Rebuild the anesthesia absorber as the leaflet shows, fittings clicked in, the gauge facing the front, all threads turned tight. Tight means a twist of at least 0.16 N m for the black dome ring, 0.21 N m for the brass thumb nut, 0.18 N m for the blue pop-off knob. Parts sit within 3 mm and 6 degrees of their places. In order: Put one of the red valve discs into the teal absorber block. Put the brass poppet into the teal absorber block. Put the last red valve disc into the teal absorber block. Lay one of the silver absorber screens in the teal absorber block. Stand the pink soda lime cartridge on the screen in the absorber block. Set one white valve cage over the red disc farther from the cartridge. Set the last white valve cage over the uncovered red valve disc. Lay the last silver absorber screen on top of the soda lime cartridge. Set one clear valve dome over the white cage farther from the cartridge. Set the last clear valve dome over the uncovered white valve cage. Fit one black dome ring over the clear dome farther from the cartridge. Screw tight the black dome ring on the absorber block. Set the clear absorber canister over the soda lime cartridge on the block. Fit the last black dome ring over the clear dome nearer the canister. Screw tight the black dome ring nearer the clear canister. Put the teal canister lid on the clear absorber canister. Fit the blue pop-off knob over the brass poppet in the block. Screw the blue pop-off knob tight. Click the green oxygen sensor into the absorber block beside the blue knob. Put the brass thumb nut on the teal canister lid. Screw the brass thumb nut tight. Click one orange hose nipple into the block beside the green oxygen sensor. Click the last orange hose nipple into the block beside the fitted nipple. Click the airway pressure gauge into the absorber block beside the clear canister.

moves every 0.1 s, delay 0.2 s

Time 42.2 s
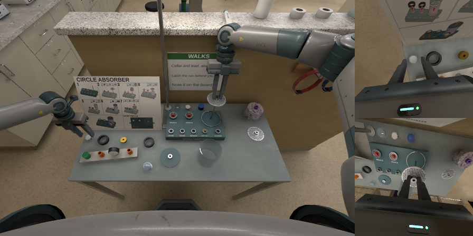C555 R550635372500596472600500499022e610556332 L381679347500600500600500499050e346577277 E500555

hold
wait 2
R503499498 L503498499
hold
hold
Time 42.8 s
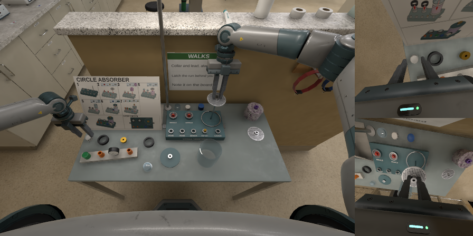C555 R550635372499596473600500499022e610556331 L381680347499600500600501499050e346577277 E500555

hold
hold
R501504499
R502509499
R502515499e494506503
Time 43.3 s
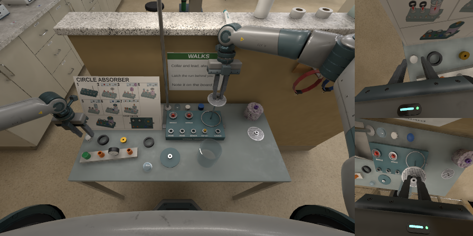C555 R550635372499596473600500499022e611556331 L381679347499600500600501499050e346577277 E500555

R502519499
R501528499
R501538499 L501499499
R501546499
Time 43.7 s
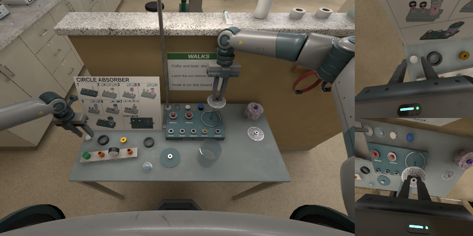C555 R550639372500596472600500499022e610557331 L381680347499600500600501499050e346577277 E500555

R501549499
R501551499
R501551498
R501550498
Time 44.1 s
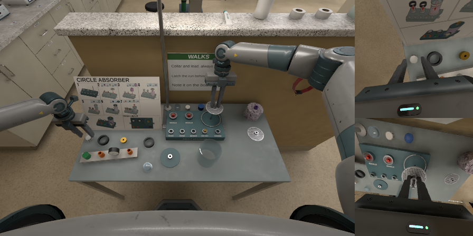C555 R550653372500596472600500499022e608565332 L381680347499600500600501499050e346578277 E500555

R501547499
R501538499
R501528499
R501516499
